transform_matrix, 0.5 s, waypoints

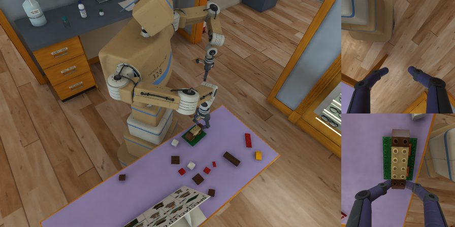R 373 -49 790, 0 0 -100, -92 39 0, 25, tips 0 -21 145, 0 21 145. L 280 344 806, 0 0 -100, -13 99 0, 43, tips 0 31 146, 0 -29 147. Base. Camera 464 -783 1861, -22 56 -80, 92 39 2
right matrix: -0.391 -0.920 0.000 0.373 -0.920 0.391 -0.002 -0.049 0.002 -0.001 -1.000 0.790; gripper: 0.025; thumb: 0.000 -0.021 0.145; index: 0.000 0.021 0.145
left matrix: -0.992 -0.126 0.002 0.280 -0.126 0.992 -0.004 0.344 -0.001 -0.005 -1.000 0.806; gripper: 0.043; thumb: 0.000 0.031 0.146; index: 0.000 -0.029 0.147
base: 0.000 0.000 0.000

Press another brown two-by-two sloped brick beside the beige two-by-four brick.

right matrix: -0.391 -0.921 0.001 0.372 -0.921 0.391 -0.002 -0.049 0.002 -0.002 -1.000 0.791; gripper: 0.044; thumb: 0.000 -0.031 0.146; index: 0.000 0.030 0.146
left matrix: -0.992 -0.126 0.002 0.280 -0.126 0.992 -0.005 0.344 -0.002 -0.005 -1.000 0.807; gripper: 0.044; index: 0.000 -0.030 0.147
